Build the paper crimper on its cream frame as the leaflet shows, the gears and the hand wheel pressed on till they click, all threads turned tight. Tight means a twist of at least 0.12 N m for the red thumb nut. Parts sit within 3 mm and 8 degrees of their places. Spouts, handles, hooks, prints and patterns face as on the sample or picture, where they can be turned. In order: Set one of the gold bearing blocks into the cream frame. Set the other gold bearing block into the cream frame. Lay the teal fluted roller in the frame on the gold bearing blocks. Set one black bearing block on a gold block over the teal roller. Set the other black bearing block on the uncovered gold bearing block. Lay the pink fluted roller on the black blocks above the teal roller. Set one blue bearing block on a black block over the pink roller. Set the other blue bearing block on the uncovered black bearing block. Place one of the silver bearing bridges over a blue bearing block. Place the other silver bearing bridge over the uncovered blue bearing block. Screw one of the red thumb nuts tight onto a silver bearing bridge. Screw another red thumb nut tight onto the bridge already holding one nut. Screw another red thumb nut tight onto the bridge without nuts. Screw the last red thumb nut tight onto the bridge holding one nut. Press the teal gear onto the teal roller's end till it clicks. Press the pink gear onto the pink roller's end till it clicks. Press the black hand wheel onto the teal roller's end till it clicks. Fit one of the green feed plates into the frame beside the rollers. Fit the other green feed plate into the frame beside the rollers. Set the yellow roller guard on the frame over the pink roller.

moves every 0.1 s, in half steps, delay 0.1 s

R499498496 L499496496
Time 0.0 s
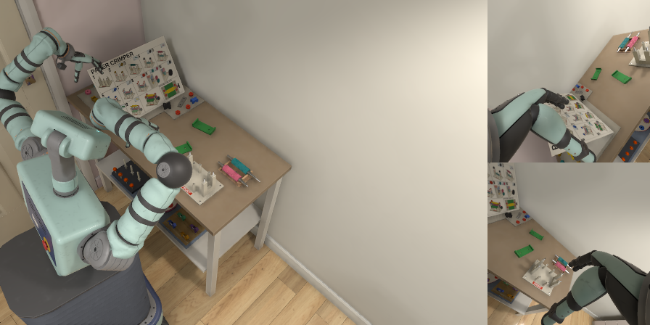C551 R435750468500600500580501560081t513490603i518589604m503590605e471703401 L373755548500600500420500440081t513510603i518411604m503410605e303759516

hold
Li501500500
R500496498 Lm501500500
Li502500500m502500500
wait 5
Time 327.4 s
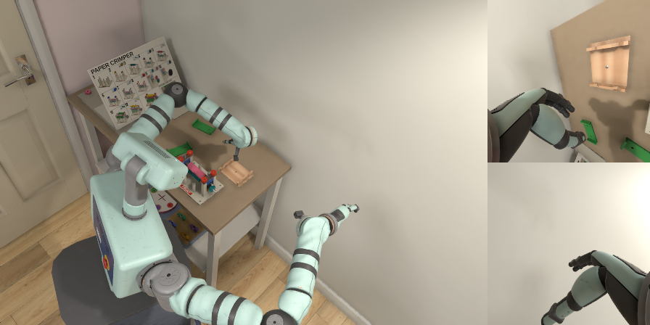C551 R599765409539588527572452550081t513490603i518589604m503590605e536738315 L510803517432560542428454449036t513485604i520436605m506436605e458743516

B495519541
B494524553
B493528562
B493531568
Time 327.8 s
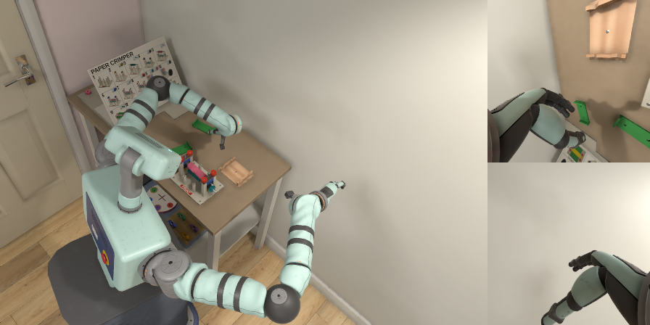C551 R590765435536588532566452558081t513490603i518589604m503590605e539738335 L489803532428560533434454440036t513485604i520436605m506436605e437743525

B492532571
B492532570
B492531567
B493528561
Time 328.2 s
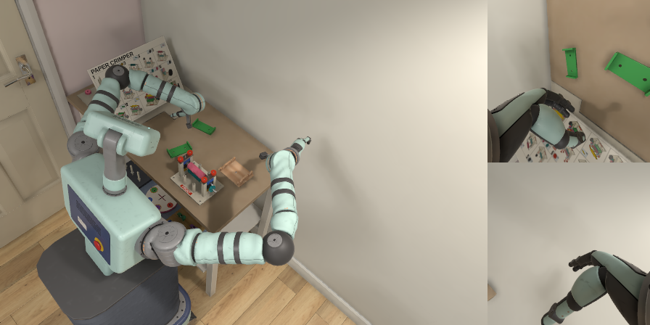C551 R563765485527588539550452572081t513490603i518589604m503590605e537738379 L442803555422560515450454426036t513485604i520436605m506436605e389743536

B494523552
B495518541
L505494495 B497513528
B499506514
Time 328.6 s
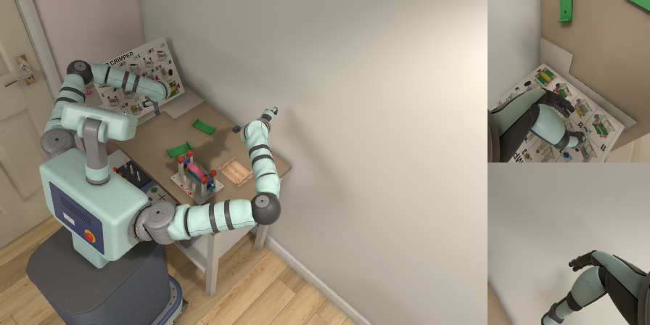C551 R540764512521588543538452579081t513490603i518589604m503590605e532738401 L410804563421561503462454420036t513485604i520436605m506436605e365743536

hold
hold
hold
hold
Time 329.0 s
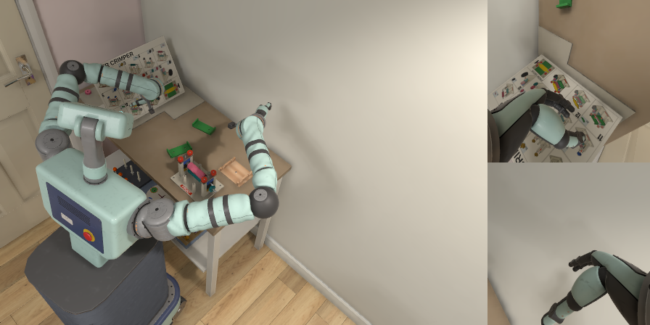C551 R539765514520588543538452579081t513490603i518589604m503590605e532738402 L408803564420560502463454419036t513485604i520436605m506436605e364743536

hold
hold
hold
hold
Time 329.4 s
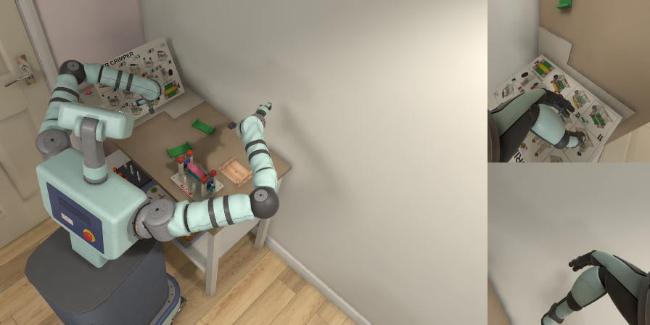C551 R539765514520588543537452579081t513490603i518589604m503590605e532738402 L408803564420560502463454419036t513485604i520436605m506436605e364743536

L483474505501498496500
L465448516500496490500
L455430529498494486500
L450422542498494486500
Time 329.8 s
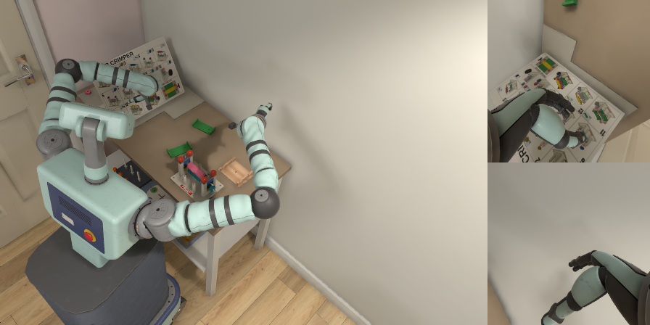C551 R540765514520588543537452579081t513490603i518589604m503590605e532738402 L405798566423563501462455419036t513485604i520436605m506436605e358741535

L449420552499492484500
L450422558499492482500
L449426560499492482500
L447428562501490480500
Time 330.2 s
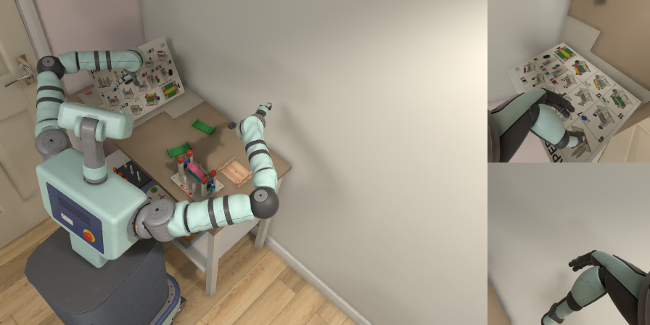C551 R539765514520588543537452579081t513490603i518589604m503590605e532738402 L394781577432573496461459417036t513485604i520436605m506436605e346737532

L444434566501490480500
L440442567502490478500
L434454568502490478500
L428466569504490478500
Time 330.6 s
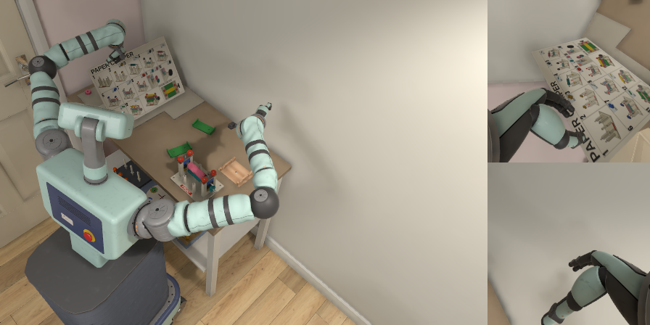C551 R539765514520588543537452579081t513490603i518589604m503590605e532738402 L383768592446583491462466414036t513485604i520436605m506436605e340736530

L422484566504490476500
L419502561504490476500
L418524553506492477500
L422546544506492477500
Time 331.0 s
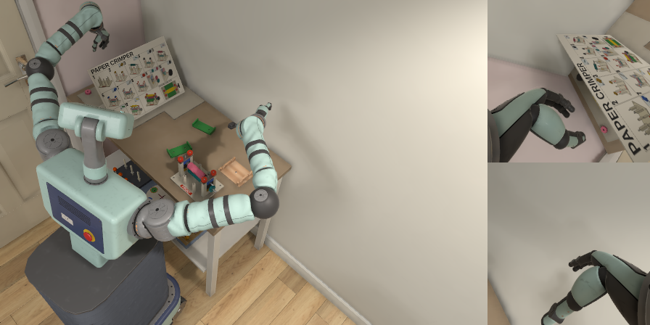C551 R539765514520588543537452579081t513490603i518589604m503590605e532738402 L364765608465593488463475411036t513485604i520436605m506436605e336740530

L427562534506490479500
L435574526508490479500
L444584517508492479500
L452588510506492479500
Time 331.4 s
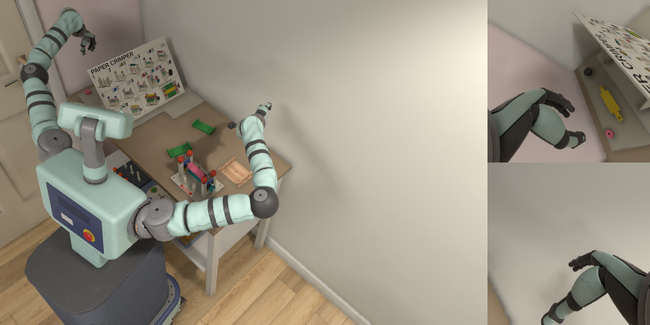C551 R539765514520588543537452579081t513490603i518589604m503590605e532738402 L350778615480598490466484407036t513485604i520436605m506436605e330745529

L459592505506492479500
L465596502507492481500e473532493
L473598502507494483500e483532493
L480598499507494483500
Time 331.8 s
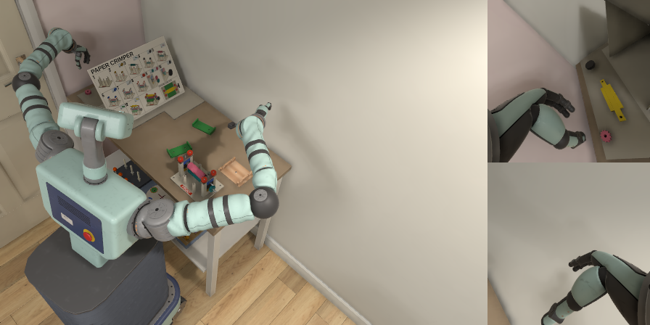C551 R539765514520588543537452579081t513490603i518589604m503590605e532738402 L341800618496600494470493405036t513485604i520436605m506436605e322753526

L486594498504494487500
L492586497504496489500
L498570498
L501552496
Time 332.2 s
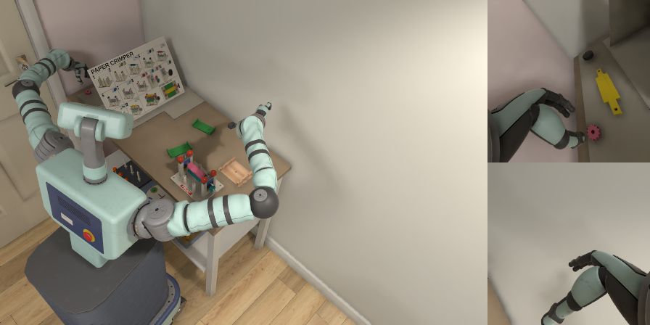C551 R539765514520588543537452579081t513490603i518589604m503590605e532738402 L338822618507600497473499404036t513485604i520436605m506436605e320762526

L501526496
hold
hold
hold
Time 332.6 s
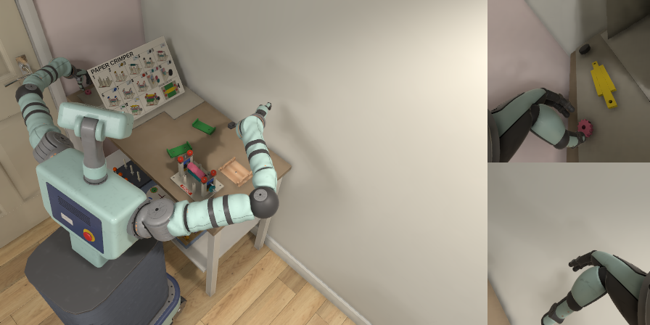C551 R539765514520588543537452579081t513490603i518589604m503590605e532738402 L338829618508600498473500404036t513485604i520436605m506436605e321766527

hold
hold
L503494496
hold
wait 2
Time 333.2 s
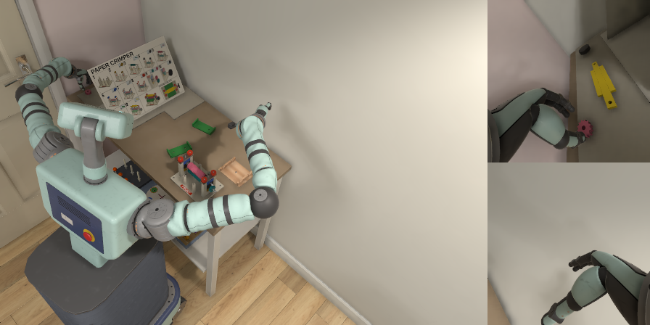C551 R539765514520588543537452579081t513490603i518589604m503590605e532738402 L338829618508600498473500404036t513485604i520436605m506436605e321766526

L500508498500498500500
L498520498
L498526498
L500524498
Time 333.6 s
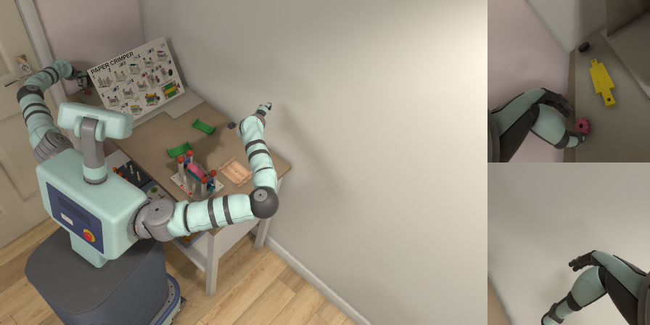C551 R539765514520588543537452579081t513490603i518589604m503590605e532738402 L338834618508600498474500403036t513485604i520436605m506436605e322769527

L500522498
L501518496
hold
L501498496
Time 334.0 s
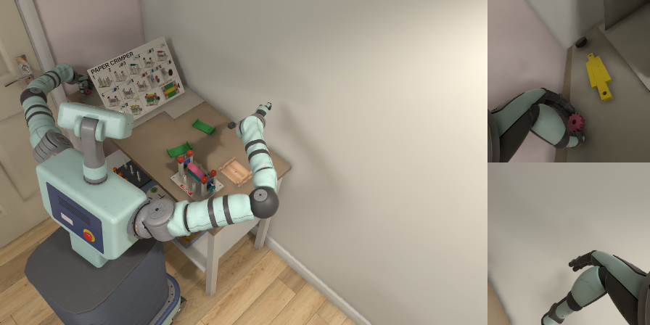C551 R539765514520588543537452580081t513490603i518589604m503590605e532738402 L338838618508600498474500403036t513485604i520436605m506436605e323771527

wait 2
Lt500495500i500505500m500505500
hold
Lt500495500i500505500m500505500
Lt500496500i500506500m500505500
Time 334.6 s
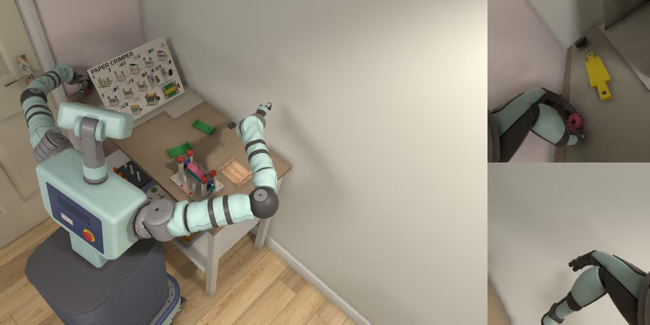C551 R539765514520588543537452579081t513490603i518589604m503590605e532738402 L338838618508600498474500403029t513481604i520440605m506440605e323771527

Lt500496500i500505500m500505500
Lt500496500i500506500m500505500
Lt500501500i499500500
Lt501494499i499503499m500502499
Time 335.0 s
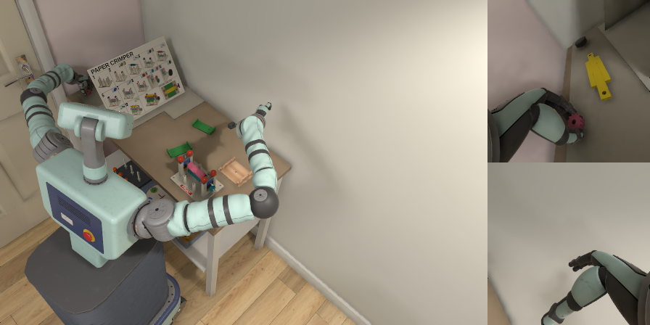C551 R539765514520588543537452579081t513490603i518589604m503590605e532738402 L338838618508600498474500403023t513480605i521445606m506445606e323771527

Lt501487497i499506498m500504498
hold
Lt501487497i499507498m500505498
hold
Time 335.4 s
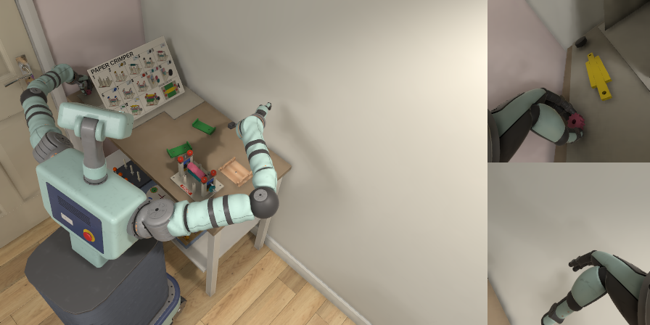C551 R539765514520588543537452579081t513490603i518589604m503590605e532738402 L338838618508600498474500403021t513478605i520445605m506445605e323771527

hold
L500466498
L500434498500500502500
L502412498501500506500
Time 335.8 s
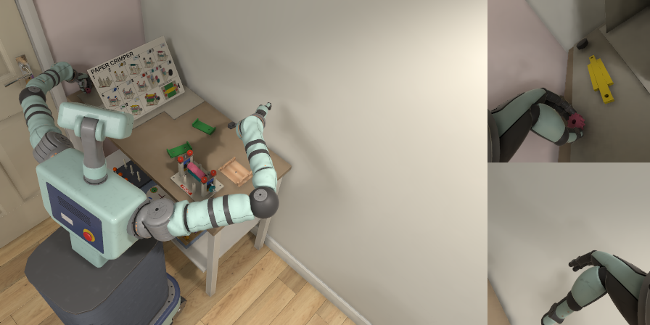C551 R539765514520588543537452580081t513490603i518589604m503590605e532738402 L338834618507600498474500403021t513478605i520445605m506445605e323770527

L502400498500500510500e497444495
L502394500500498514500t501486496i499508498m499506498e506442501
L504392501497498516500t501487496i499507498e512452502
L508390501497500518500t501488497m499505499
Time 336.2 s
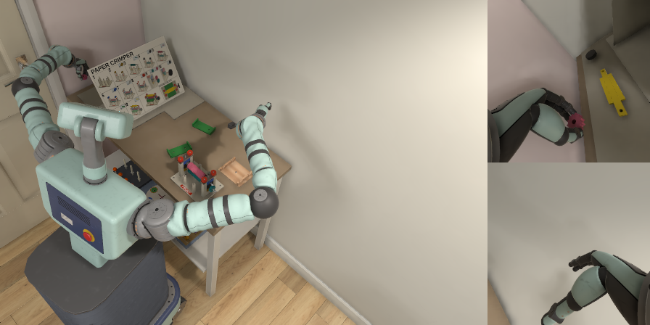C551 R539765514520588543537452579081t513490603i518589604m503590605e532738402 L338812619499600498475497403020t513478605i520445605m505445605e321757526

L510392500497500520500m500505498
L513392494495498519500t501486496i499508498m500506498
L518394489495498519500t501485496
L526398480496498522500t501483495i499509497m500507497
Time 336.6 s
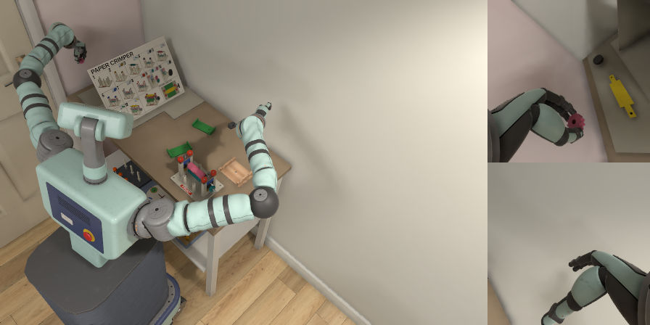C551 R539765514520588543537452579081t513490603i518589604m503590605e532738402 L340789619485599494477490403020t513478604i520445605m505446605e325749527

L535402471496498524500
L545412459498498522500
L556426447498500522500t502483495i498509498
L562446433500500522500
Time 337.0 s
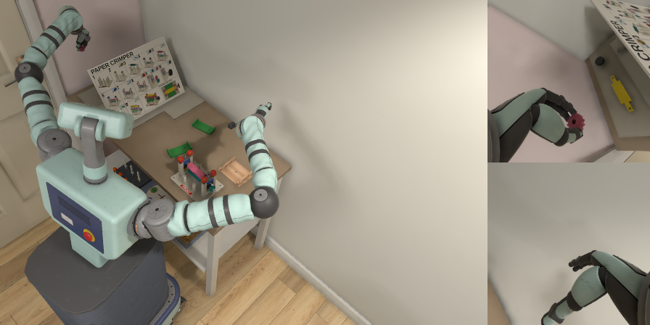C551 R539765514520588543537452579081t513490603i518589604m503590605e532738402 L348769612468594492480485403020t512478604i521445605m505446605e329741527

L568468424503500521500
L571492419503500521500e501480494
L571510419503500519500e505486497
L568526420505500517500
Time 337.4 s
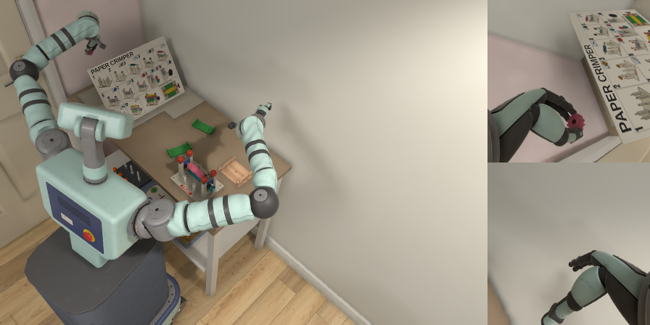C551 R539765514520588543537452579081t513490603i518589604m503590605e532738402 L362763596453588495483485403020t512478604i520445606m505446605e327737525

L566540422505500517500
L562552423506500515500
L557562426508500515500
L554570432508500513500
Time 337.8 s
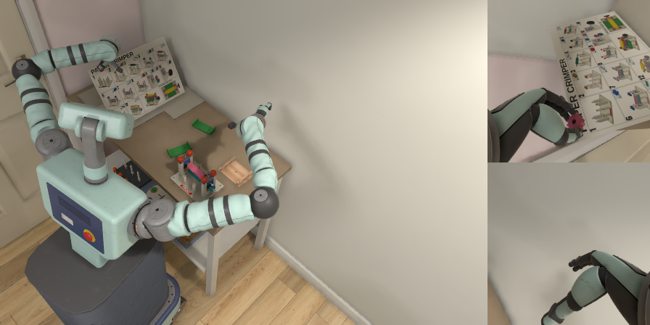C551 R539765514520588543537452579081t513490603i518589604m503590605e532738402 L378774578440580502485491402020t512478604i520445606m505446605e331736526

L549578437506502511500
L542584444506502511500
L537586451507500509500
L529584462503500505500
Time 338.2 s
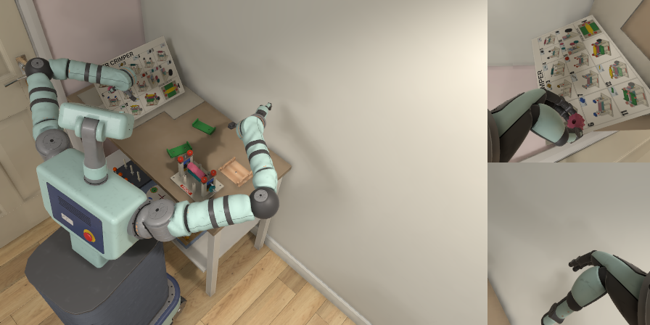C551 R539765514520588543537452579081t513490603i518589604m503590605e532738402 L386790568434575507484495401020t512478604i520445606m505446605e338738530

L519580473502500500500
L509566481
L504550489
L501528494
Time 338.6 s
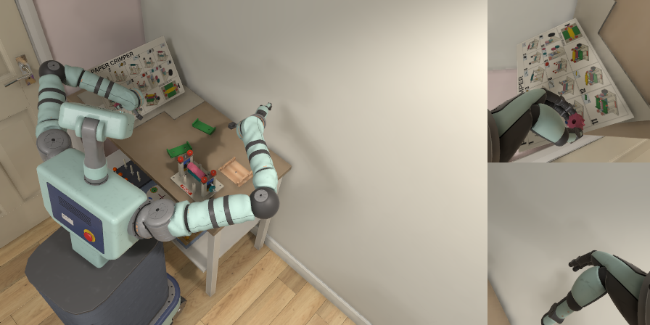C551 R539765514520588543537452579081t513490603i518589604m503590605e532738402 L390807562433574508484496401020t512478604i520445606m505446605e346743534

Lt502488497i499507498m500504499
hold
hold
hold
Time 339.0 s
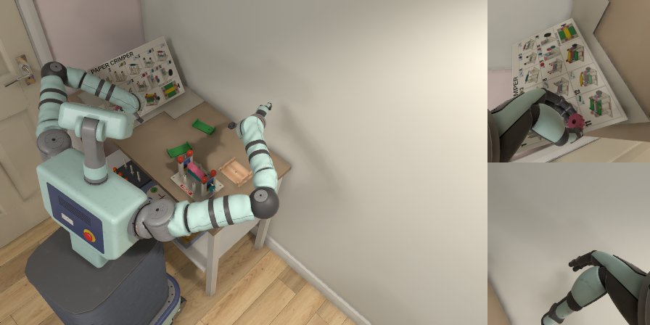C551 R539765514520588543537452579081t513490603i518589604m503590605e532738402 L391809562433574508484496401020t512478604i520445606m505445605e347745535

L498498500
hold
L498498500
L498496500
hold
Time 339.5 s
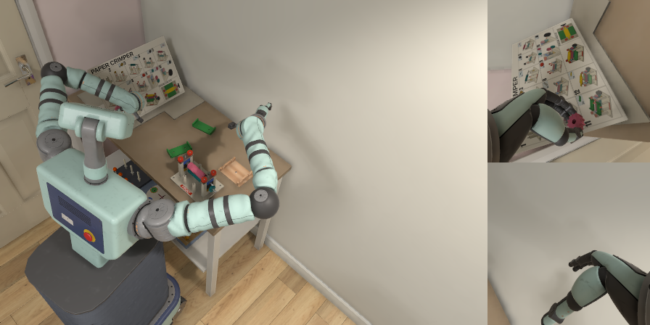C551 R539765514520588543537452579081t513490603i518589604m503590605e532738402 L390810563433574508484496401020t513478604i520445606m505445605e347745535

L498496498
hold
B501497494
B501491483
B502485471
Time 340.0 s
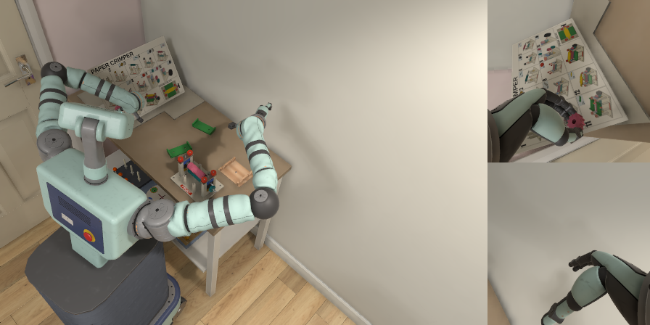C551 R541764512521588543538452579081t513490603i518589604m503590605e533738398 L393810563434574509483496402020t513478604i520445606m505445606e351745535

B503480460
B503475449
B503470441
B504467435
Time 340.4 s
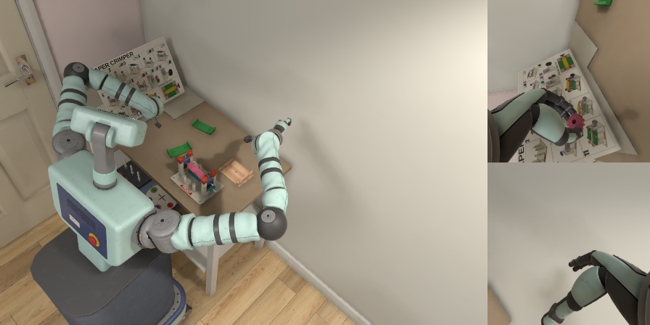C551 R562765487527588539549452573081t513490603i518589604m503590605e539738372 L423810557435574518469496405020t513478604i520445606m505445605e380745536

B504464429
B504463426
B504462425
B504462425
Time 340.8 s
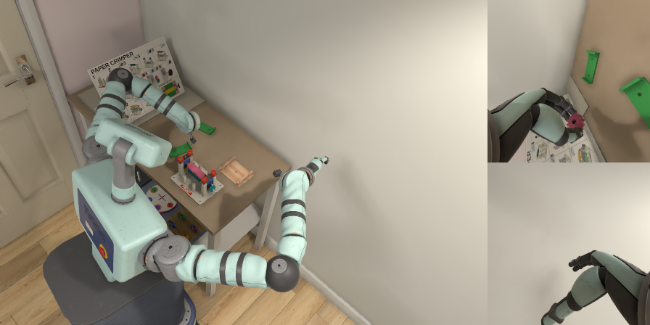C551 R586765447534588534562452562081t513490603i518589604m503590605e541738344 L462810543440574530452496412020t513478604i520445606m505445605e412745532

B504464429
B503467434
B503470441
B503475449
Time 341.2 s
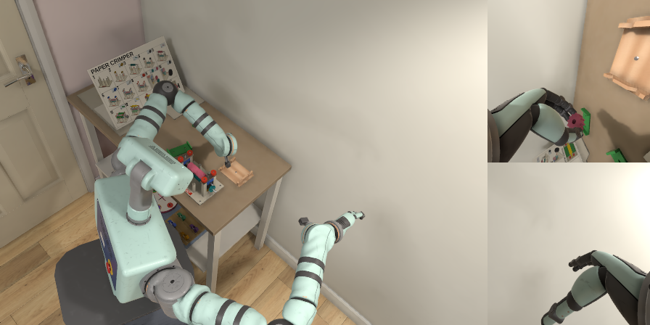C551 R604765391541588525575452545081t513490603i518589604m503590605e535738299 L507809514449574544432496427020t513478604i520445606m505445605e459745514

B503480459
B502485470
B501491482
hold
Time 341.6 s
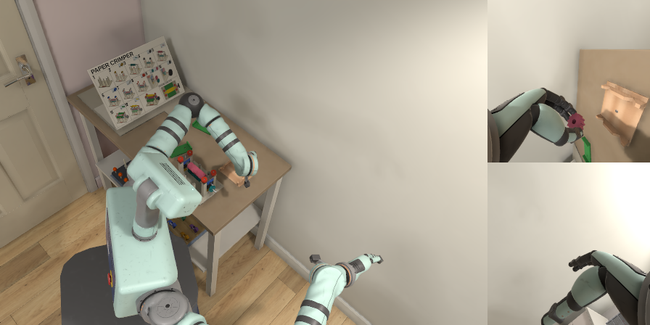C551 R608765364543588520580452536081t513490603i518589604m503590605e529738283 L526809497454574550424496435020t513478604i520445606m505445605e475745505

hold
hold
hold
hold
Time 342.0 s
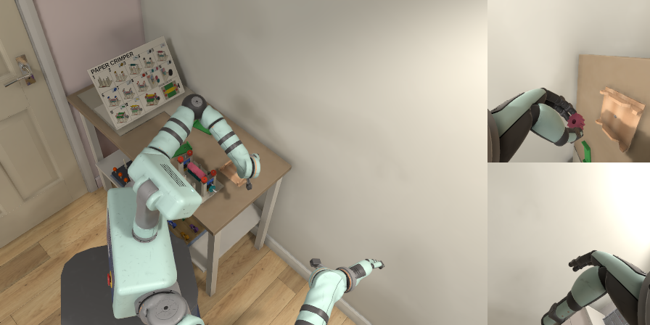C551 R607765364544588520580452536081t513490603i518589604m503590605e529738283 L526810498454574549424496435020t513478604i520445606m505445605e475745505

hold
hold
hold
L494498499502500500500
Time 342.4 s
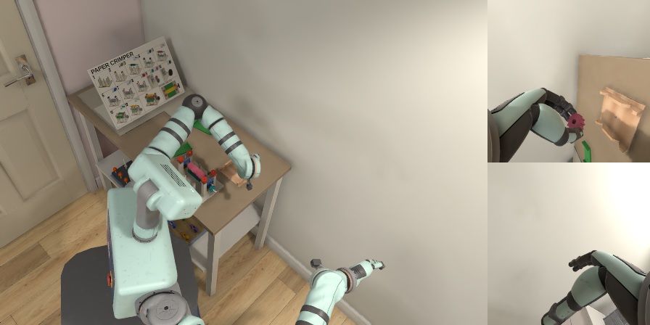C551 R608765363544588520580452536081t513490603i518589604m503590605e529738283 L526809497454574550424496435020t513478604i520445606m505445605e475745505

L478506488509498508500
L461514477518496515500
L457522468523496518500i499508498m499506498
L460526461525496520500t502486496i499509497
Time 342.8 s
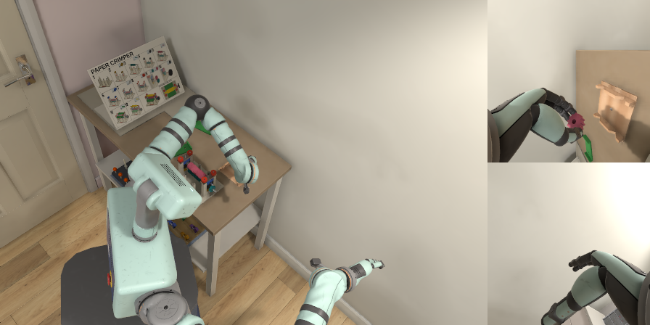C551 R607765364544588520580452536081t513490603i518589604m503590605e529738283 L522811495450567554425496434020t513478604i520445606m505445605e479744502

L463528455527496523500t502484496m500507497e589486420
L465526454527496523500t502483495i498510497m500507497e592488402
L470522450527496523500e585494393
L472520447527494523500e579506380
